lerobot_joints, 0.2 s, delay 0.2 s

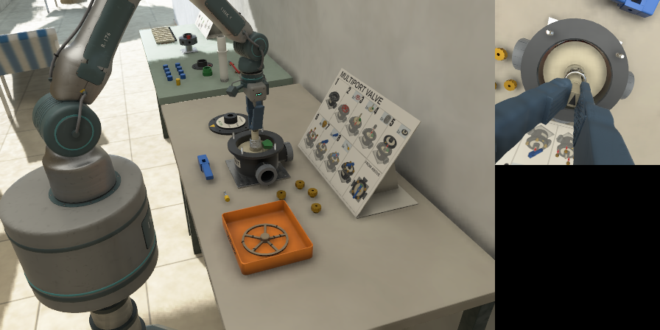R joints -26 31 108 -1 41 19, 503 225 157, 0 -1 -100, -12 99 -1, 9. Torso joints 259. Base. Camera 311 -936 749, 12 84 -53, 98 -17 -5
{"j1.pos": -25.6, "j2.pos": 31.1, "j3.pos": 107.5, "j4.pos": -0.6, "j5.pos": 41.4, "j6.pos": 19.5, "grip.pos": 10, "t1.pos": 259.1, "forward.pos": 0.0, "left.pos": 0.0, "turn_left.pos": 0.0}

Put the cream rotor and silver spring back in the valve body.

{"j1.pos": -25.6, "j2.pos": 31.6, "j3.pos": 107.5, "j4.pos": -0.6, "j5.pos": 41.0, "j6.pos": 19.5, "grip.pos": 0, "t1.pos": 259.1, "forward.pos": 0.1, "left.pos": 0.0, "turn_left.pos": 0.0}
